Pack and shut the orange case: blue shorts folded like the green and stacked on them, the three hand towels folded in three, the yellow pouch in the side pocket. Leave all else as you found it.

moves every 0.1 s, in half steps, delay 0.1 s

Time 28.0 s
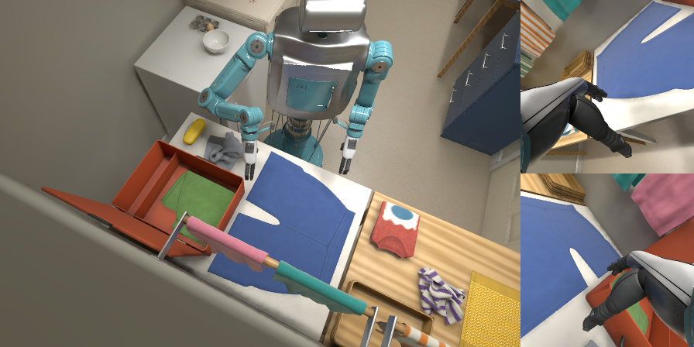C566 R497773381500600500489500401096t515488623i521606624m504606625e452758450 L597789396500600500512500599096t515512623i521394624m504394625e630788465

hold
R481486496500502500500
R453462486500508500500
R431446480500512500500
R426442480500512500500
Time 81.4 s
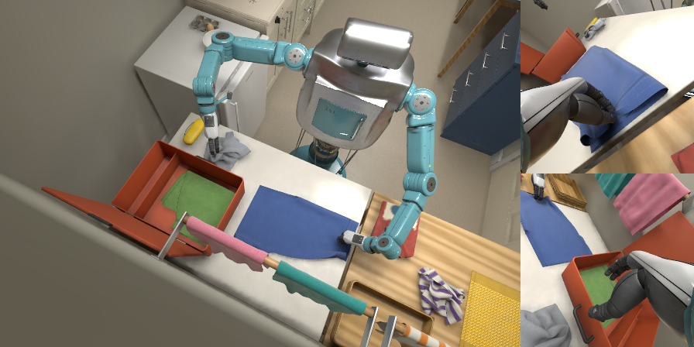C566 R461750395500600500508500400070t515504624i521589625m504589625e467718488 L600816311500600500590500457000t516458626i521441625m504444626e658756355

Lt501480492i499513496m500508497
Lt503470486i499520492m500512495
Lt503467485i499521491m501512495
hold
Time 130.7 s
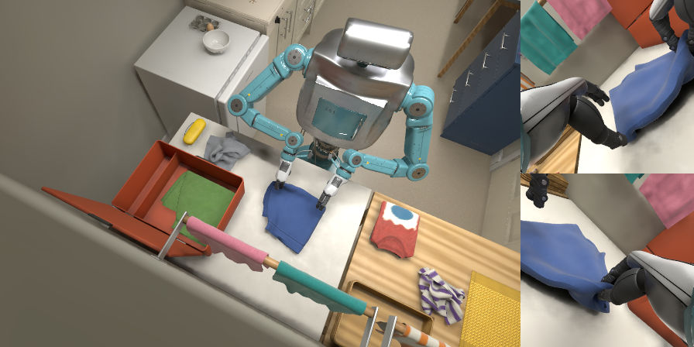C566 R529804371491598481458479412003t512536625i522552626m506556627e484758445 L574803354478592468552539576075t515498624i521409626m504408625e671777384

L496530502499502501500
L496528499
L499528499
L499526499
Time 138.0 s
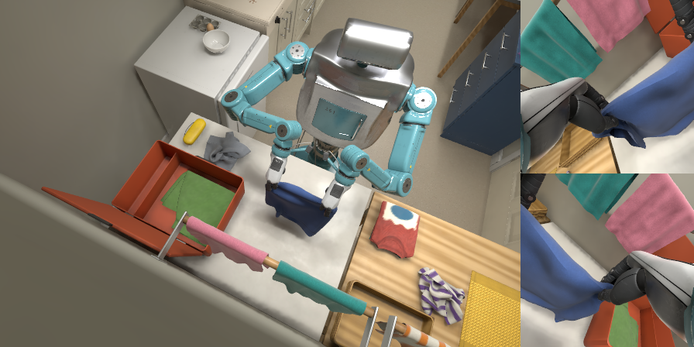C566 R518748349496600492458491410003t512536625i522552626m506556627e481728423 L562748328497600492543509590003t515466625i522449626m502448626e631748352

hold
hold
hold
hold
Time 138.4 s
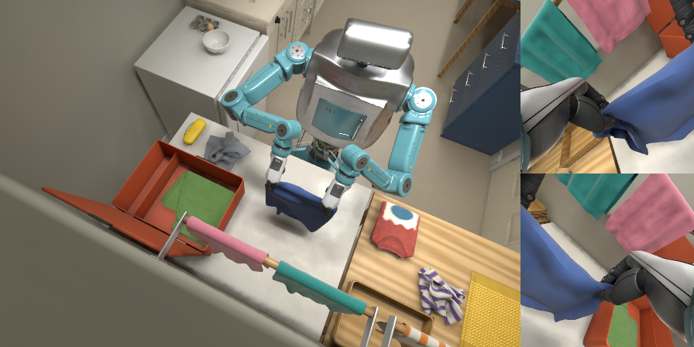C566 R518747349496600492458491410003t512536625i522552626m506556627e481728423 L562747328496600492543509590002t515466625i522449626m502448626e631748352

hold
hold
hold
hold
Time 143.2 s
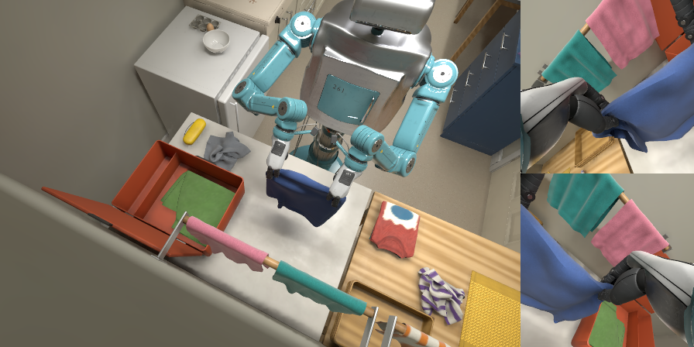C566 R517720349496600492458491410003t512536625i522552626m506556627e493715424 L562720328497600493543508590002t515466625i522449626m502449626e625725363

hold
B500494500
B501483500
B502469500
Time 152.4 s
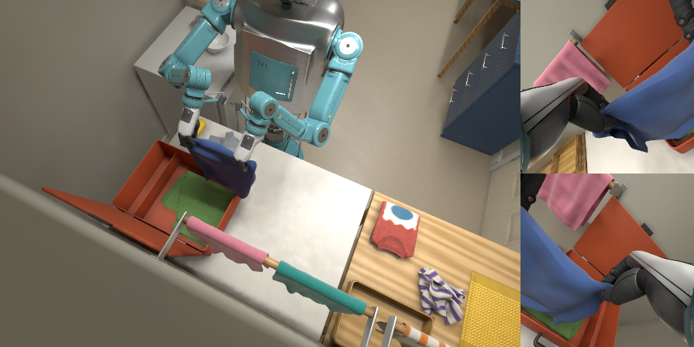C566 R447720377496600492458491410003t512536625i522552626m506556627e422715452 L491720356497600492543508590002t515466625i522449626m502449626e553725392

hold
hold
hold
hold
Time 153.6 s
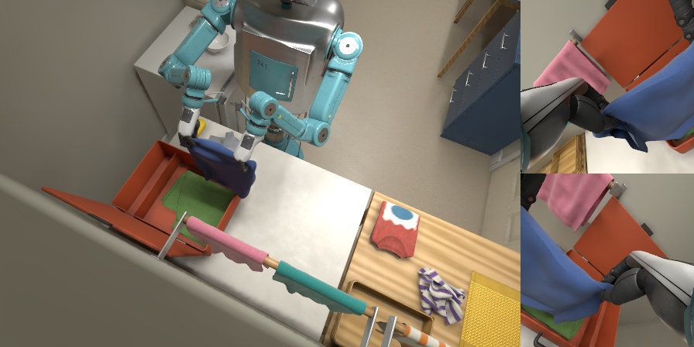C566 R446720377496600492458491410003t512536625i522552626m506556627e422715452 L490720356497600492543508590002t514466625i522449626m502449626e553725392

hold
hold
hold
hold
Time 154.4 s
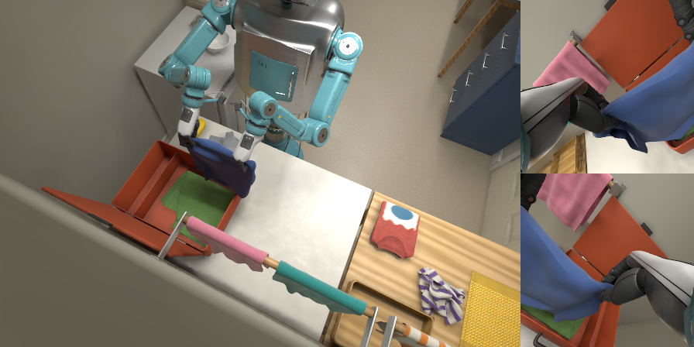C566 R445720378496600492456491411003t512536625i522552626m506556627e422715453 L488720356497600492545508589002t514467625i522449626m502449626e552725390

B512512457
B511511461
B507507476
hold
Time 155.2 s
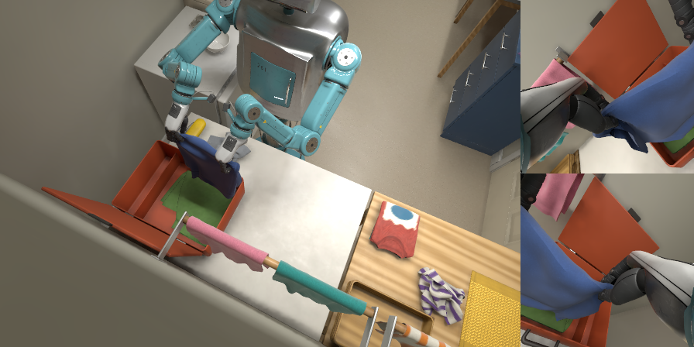C566 R435720381495600492447491416003t511536625i522551626m506556627e421715459 L476720355496600493554508584002t514467625i522449626m502449626e543725383

L500500500
L500500500
R488500486496498502500 L490500488496498502500e504492493
R472500468493496504500 L478498474493496504500e507482484
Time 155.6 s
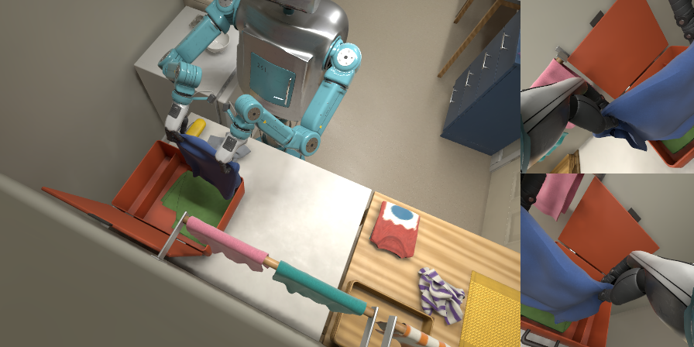C566 R435720380495599491447490416003t511536625i522551626m506556627e421714459 L476721354496600492554509584002t514467625i522449626m502449626e544725382

R462500459492496506500 L469498466492496506500e506474479
R462500456489496506500 L466498463489496506500e506472479
R463500457489496506500 L468498461489496506500e505472480
R463500457489494506500 L469498463489494506500e502472483
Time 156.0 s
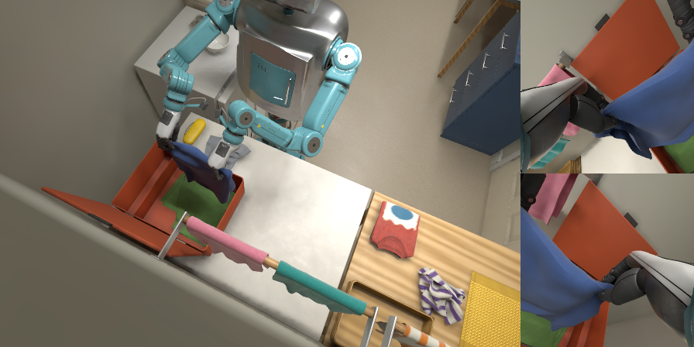C566 R427720371491598485450482415003t511536625i522551626m506556627e420714459 L469720347492599485550517585002t514466625i522449626m502449626e545719378

R462500456489494506500 L469498463490494507500e497478489
R462500456489496506500 L468498461489496509500e491484497
R462498456489496506500 L466498463488496507500e486488503
R462498456488496507500 L466498463488494507500
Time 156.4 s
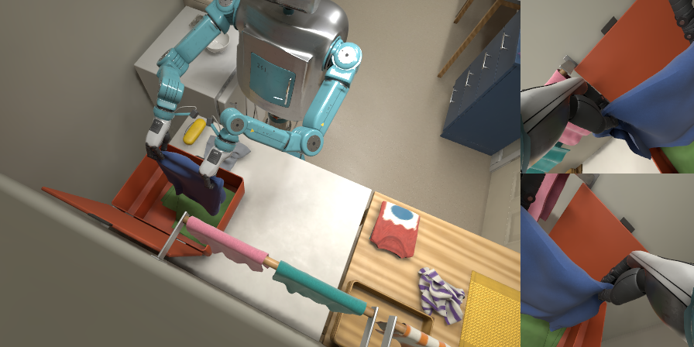C566 R419720362488597478454475415003t511536625i522551626m506557627e421712457 L462720339489597477546525585002t514466625i522449626m502448626e543715377

R460500457488496507500 L468498464489494506500
R460500457489494506500 L466498463489496506500
R462500456489494506500 L466498463489496506500
R463500457489496506500 L469500463489494506500
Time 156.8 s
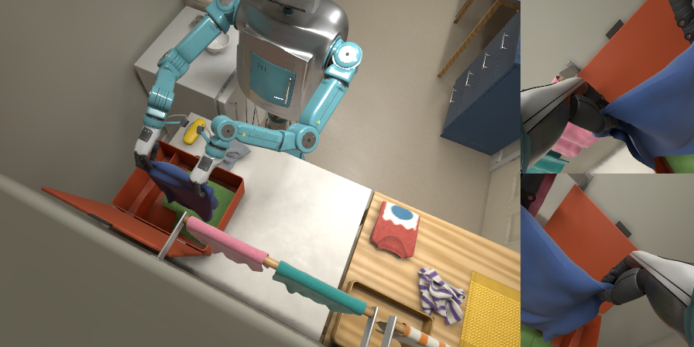C566 R411720352486594470458467415003t511536625i522552626m506557627e422711455 L455720331486594470542533584002t514466625i522449626m502448626e538712379

R472500471492498506500 L479498475492496506500
hold
hold
hold
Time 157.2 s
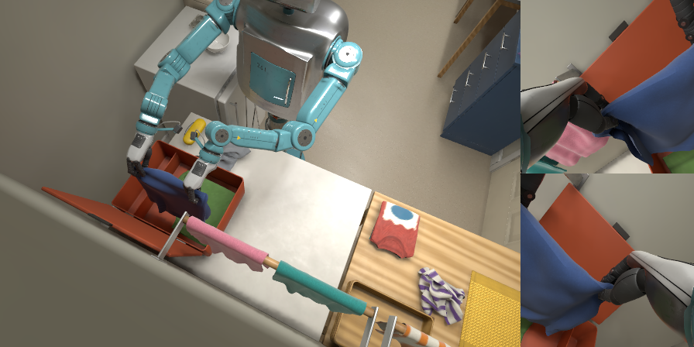C566 R408720349484593467460463416003t511536625i522551626m506557627e423710454 L452720328484593467540537584002t514466625i522449626m502448626e536711379

hold
hold
hold
hold
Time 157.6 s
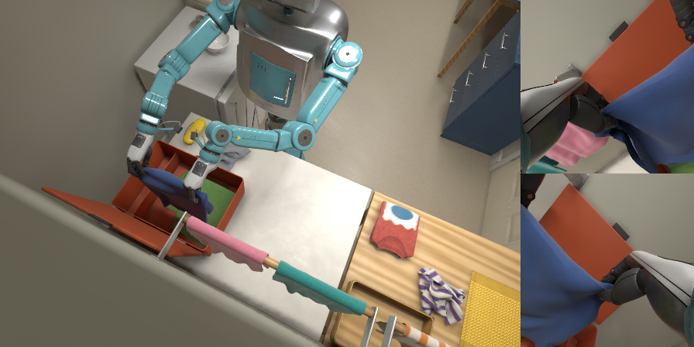C566 R408720348484593467460463416003t511536625i522551626m506557627e423710454 L452720328484593467540537584002t514466625i522449626m502448626e536711379

hold
hold
hold
hold
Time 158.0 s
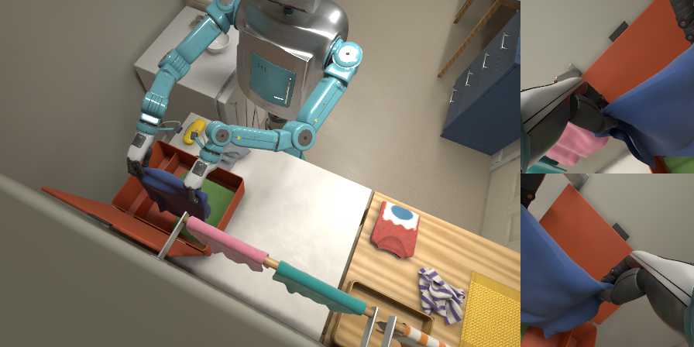C566 R408720348484593467460463416003t511536625i522551626m506557627e423710454 L452720328484593467540537584002t514466625i522449626m502448626e536711379

hold
hold
hold
hold
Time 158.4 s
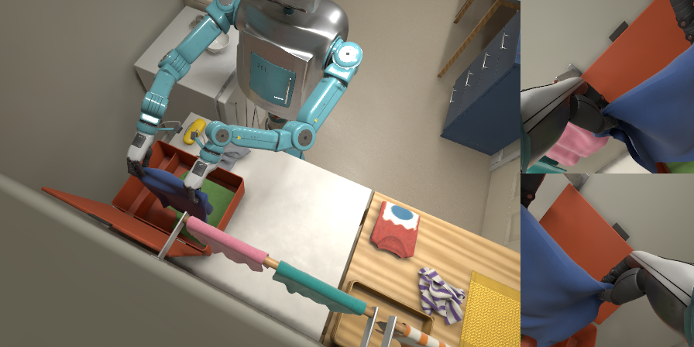C566 R408720349484593467460463416003t511536625i522551626m506557627e423710454 L452720328484593467540537584002t514466625i522449626m502448626e536711379

L501500499
R500506500500500500500e503512497 L501506499e496514504
R499520499e507534493 L500520500e489536509
R499540499e510556493 L500538500e486558512
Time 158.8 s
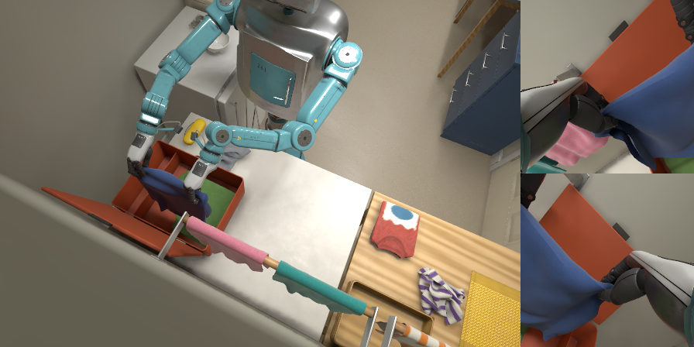C566 R408722348484593467460463416003t511536625i522552626m506557627e424713453 L452722328484593467540537584002t514466625i522449626m502448626e535715380

R499552499e510568493 L500550497e488568513
R500556500500500500500e510570493 L501556499e488570513
R499552501e508566494 L500552500e489566512
R499544501e504558493 L501546501e490560507
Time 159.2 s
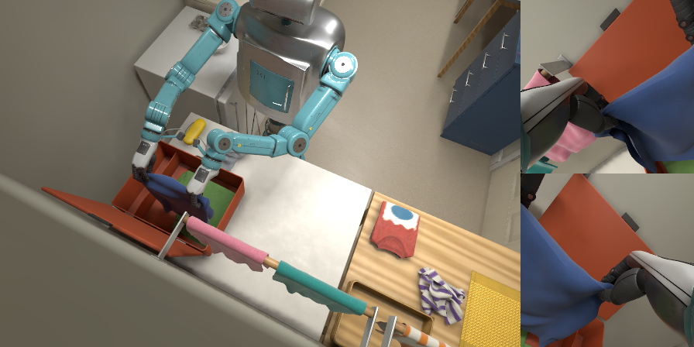C566 R408734348484593467460463416003t511536625i522551626m506557627e426727452 L452734327484593467540537584002t514466625i522449626m502448626e533729383

R500540500e501554493 L500540500e490554505
R500540500e501554493 L501540499e490556505
R499542501e503556494 L500542500e488558507
R499540501e504556493 L501540501e488556507
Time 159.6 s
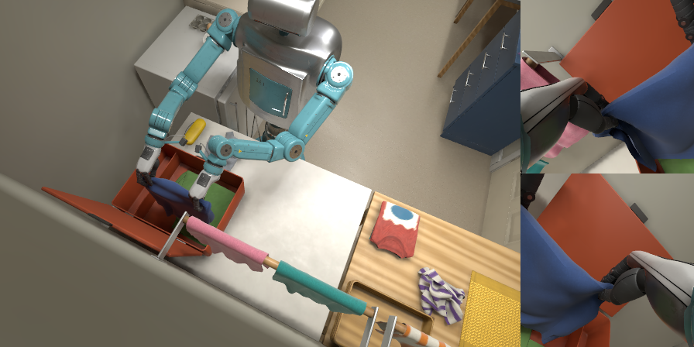C566 R408742348484593467460463416003t511536625i522552626m506557627e426738450 L452743327484593467540537584002t514466625i522449626m502448626e531741384

R499534501e505554491 L501534501e486554509
R501526501e504550487 L501526501e482550508
Re504536490 Le483534509
L501500501
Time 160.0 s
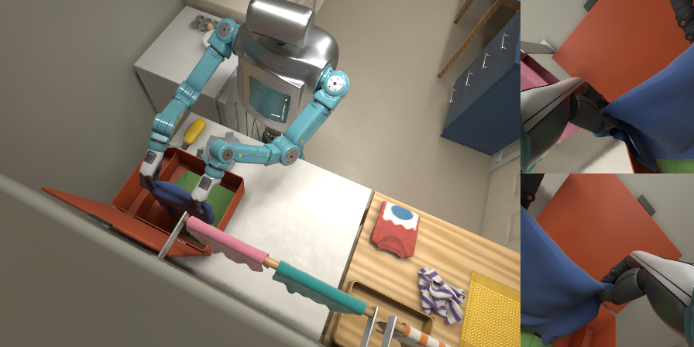C566 R408748348484593467460463416003t511536625i522551626m506557627e427748448 L452748327484593467540537584002t514466625i522449626m502448626e528751386

R501494501499500501500
hold
L501502499
hold
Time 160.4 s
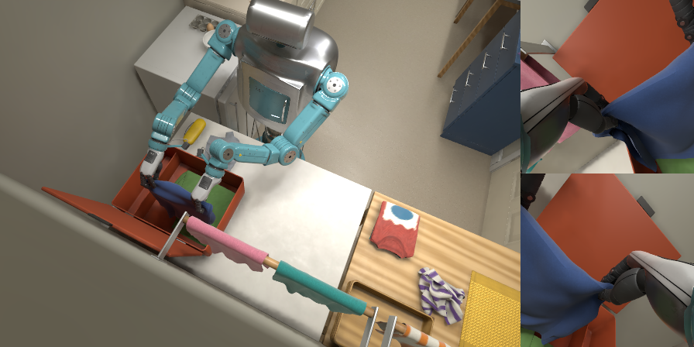C566 R408747348484593466460462416003t511536625i522552626m506557627e428748448 L452748328484593466540537584002t514466625i522449626m502448626e528751386

hold
R494504489499500501500e494494500 L497502489496500502500e505496491
R488508478494500503500e492486500 L491506478494500503500e512490481
R483510471493500504500e494488497 L488510469494500503500e515484475
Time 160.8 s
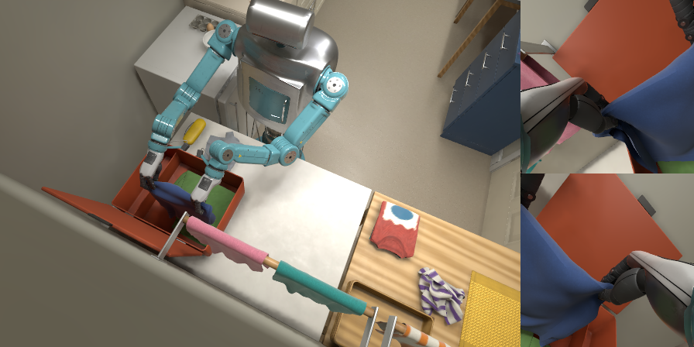C566 R407748346483592465461461417003t511536625i522551626m506557627e427747448 L451748325483592465539539583002t514466625i522449626m502448626e529750384

R485510472492500503500 L488510469493500502500e515482475
R486510471493500502500 L489510471492500503500e513482477
R486510471493500504500 L489508471493500504500e512482478
R486508471493500504500 L488510469493500504500e511480480
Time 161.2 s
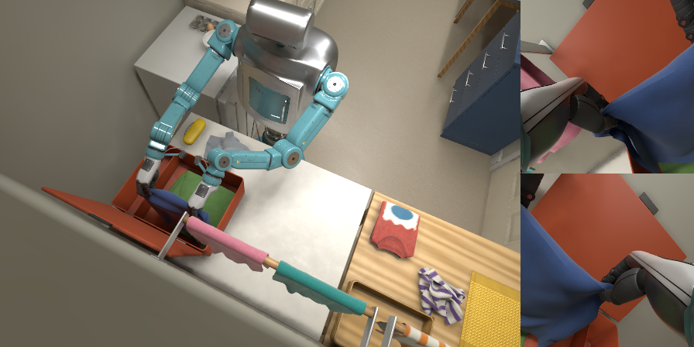C566 R404751340481590461461457419003t511536625i522552626m506557628e428745446 L448750319481590460539544581002t514466625i522449626m502448626e531746380

R486512474493500504500 L490512469494500503500e508482483
R489518482 L494518480496502502500e507492493
R494528492 L498526490m503512494e506504500
R497530497 L500532494499500501500e506512503
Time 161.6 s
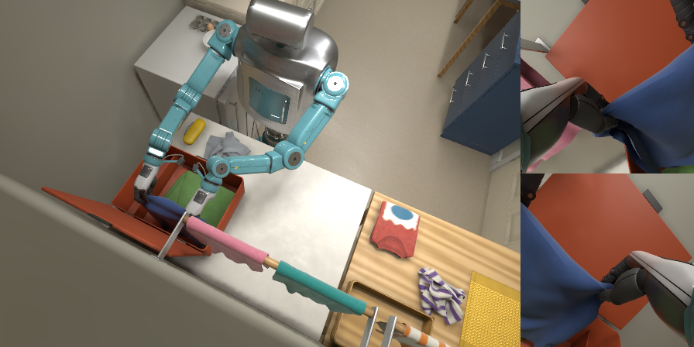C566 R402754336480589458462454420003t511536625i522552626m506557628e429745444 L446754315480588458539547580003t514466625i522449626m502448626e532744378

R497534497 L500532494
R498534496 L500534494
R499532499 L501534499
R502532507 L506534505501500499500
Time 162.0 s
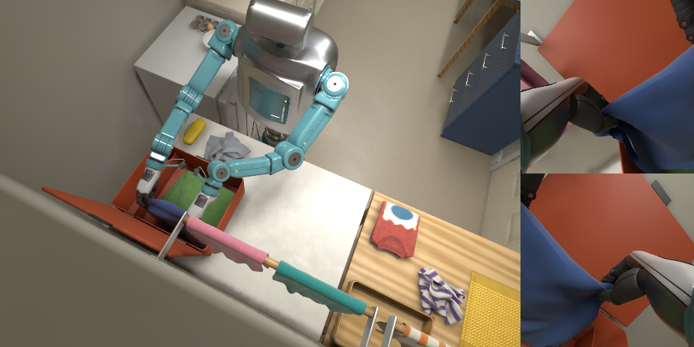C566 R402761335480589458462454420003t511537625i522552626m506557628e431747444 L446761314480588458538547580003t514466625i522449626m504448626e532746379

R503532514501500499500 L507532512
R505532518 L509532517503500497500
R506532520504500498500 L511532518504500498500
R508532518 L512534517
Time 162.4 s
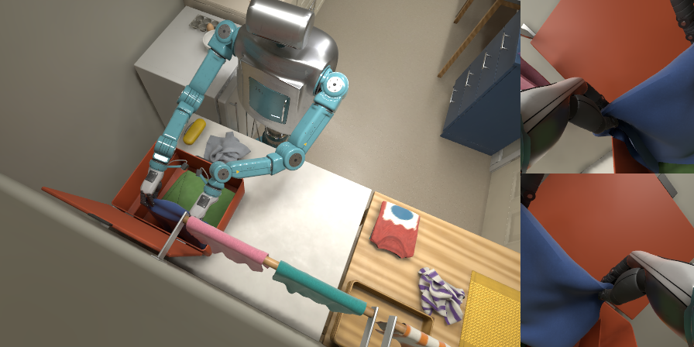C566 R403768338481589459462455419003t511536625i522552626m506557628e431752448 L447767317481589459539545580003t514466625i522449626m504448626e534751380

R509532520504502498500 L511534518504500498500
R511532524504502498500 L512532522506500497500
R509528528506500497500 L514528526507500496500
R512528531508500497500 L517528529507500496500
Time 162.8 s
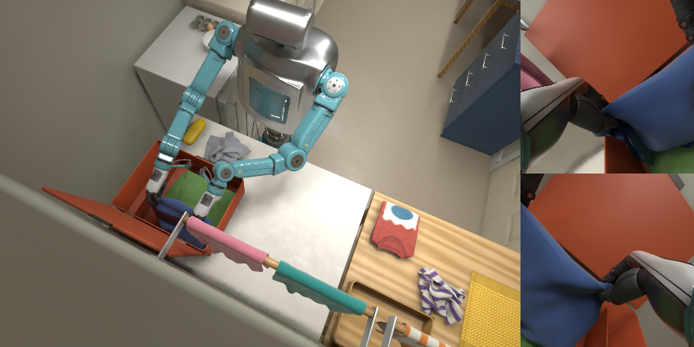C566 R405774343482591462461458418003t511536625i522552626m506557628e431757452 L450774322482591462540542582003t514466625i522449626m504448626e537755382

R512526531508500497500 L515526528507500496500
R512528531508500497500 L515528528508498497500
R511526529508500497500 L515528528508498497500
R512526531508500497500 L517528529508500497500
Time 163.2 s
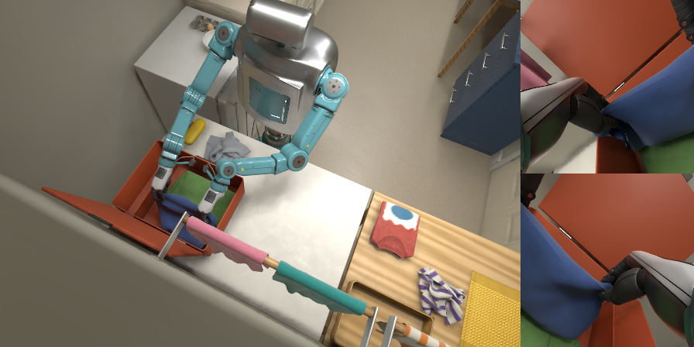C566 R408779349484593467460464416003t511536625i522551626m506557628e431761456 L452779328484593467540537584003t514466625i522449626m504448626e539759384

R512526528508500497500 L515526528507500496500
R508516518 L511516518506500497500
hold
hold
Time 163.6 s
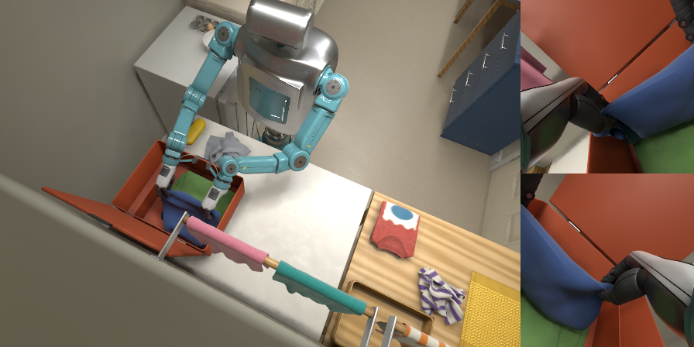C566 R410783353486594471459467415003t511536625i522551626m506557627e431763458 L454783332486595471541533585003t514466625i522449626m504448626e541762385

hold
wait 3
R502508513506500497500 L505508510506500497500e504498496
R508514524510500495500 L511514521510500495500
R509518528513500495500 L514518526511500494500
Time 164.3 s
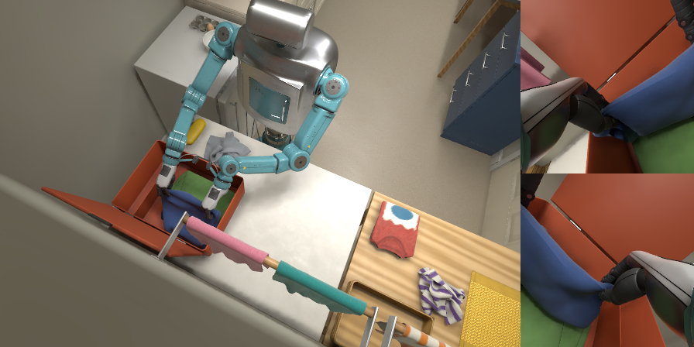C566 R411784355488596474459471414003t511536625i522551626m506557627e431763459 L455784334487596474541529586003t514466625i522449626m504448626e541762385

R512518528513500495500 L515520525512500493500
R512520528514500494500 L515518525514500494500
R512520528514500494500 L514520526514500494500
R509518528514500494500 L514520526512500493500
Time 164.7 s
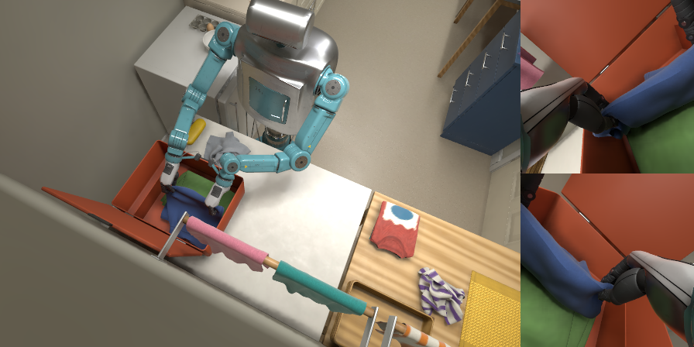C566 R414788361492598482458480411003t511536625i522551626m506557627e430765461 L458788340491598482542520588003t514467625i522450626m504448626e542764386

R509520528514500494500 L514518526512500493500
R511520527514500494500 L514518526514500494500
R512520528514500494500 L514520526514500494500
R511520527514500494500 L514520524514500494500
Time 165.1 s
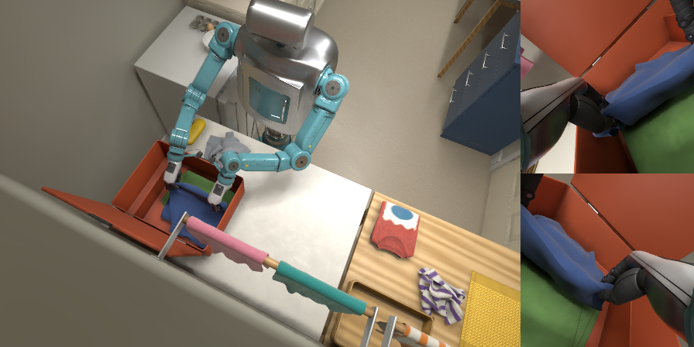C566 R417792366496600491457490410003t512536625i522551626m506556627e430766463 L461792345496600491543510590003t514467625i522450626m504448626e543766388

R509520525514500494500 L512520522514500494500
R509520522514500494500e493498504 L511520521514500494500
R509520522514500494500 L511520521512500493500
R506520522514500494500 L512522522512500493500
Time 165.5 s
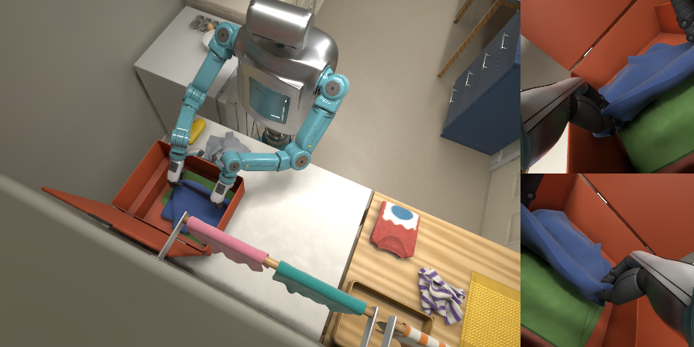C566 R419797371500600500457500410003t512536625i522551626m506556627e430766464 L463796350500600500543500590003t514467625i522450626m504448626e543767389

R508520524514500494500 L512522522515500492500
R509520522514500494500 L511522521515500492500
R508522521514500494500 L509520520514500494500
R506522517513500495500 L508522515511500494500
